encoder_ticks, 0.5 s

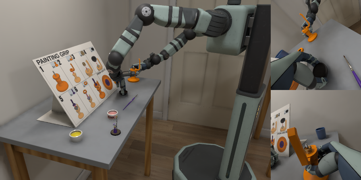R joints 72 -1 54 57 -20 -3 -15, 524 207 843, -27 86 -43, 95 30 1, 24, tips 13 19 105, 17 56 106, 3 56 105, -10 55 102. L joints 106 37 -30 75 -64 -23 -62, 429 410 819, -11 -10 -99, -64 77 0, 40, tips 13 -12 105, 20 -64 106, 5 -64 105, -9 -36 47. Torso joints 743. Base. Camera -244 1151 1258, 57 -72 -40, -78 -62 0
2870,2033,2660,2698,1820,2012,1882,24,13,19,105,17,56,106,3,56,105,-10,55,102,3250,2470,1709,2904,1322,1791,1339,40,13,-12,105,20,-64,106,5,-64,105,-9,-36,47,743,0,0,2048

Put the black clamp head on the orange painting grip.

2866,2031,2659,2693,1825,2009,1884,9,13,34,101,17,48,104,3,52,104,-11,54,102,3410,2412,1590,3043,1295,1769,1331,25,14,-26,103,19,-56,105,5,-57,104,-9,-36,47,743,0,0,2048
